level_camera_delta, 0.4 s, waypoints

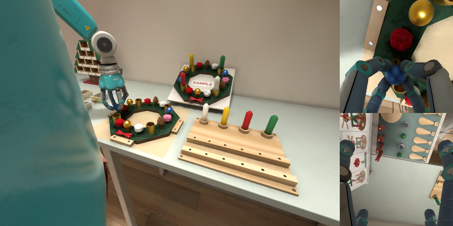R 512 -92 -59, 0 100 0, -55 0 83, 126, tips 0 -73 123, 72 0 123, 0 72 123, -72 0 123. L -201 258 483, -1 100 0, 73 0 69, 20, tips 0 16 123, 17 0 123, 0 -18 122, -17 0 123. Base. Head 57 31. Camera 314, 0 51 86, 100 0 0

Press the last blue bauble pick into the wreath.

R500500500t500500500i500500500m500500500 L500504500500500500485t500488494i483500491m500516492r518500490 B500500500 E500500
